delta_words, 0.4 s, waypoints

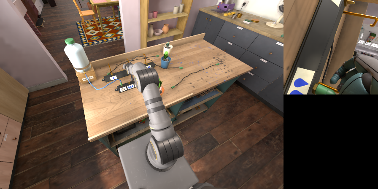R -100 585 747, 34 59 73, -91 0 42, 12, tips 14 22 91, 14 57 91, 6 36 62. Base. Head -25 52. Camera 632, 0 79 61, 100 0 0

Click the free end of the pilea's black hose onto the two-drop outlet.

R right 6 up 49 near 25 tipnear 1 tipleft 1 close 1t501500500i500500500m500500500 B500500500
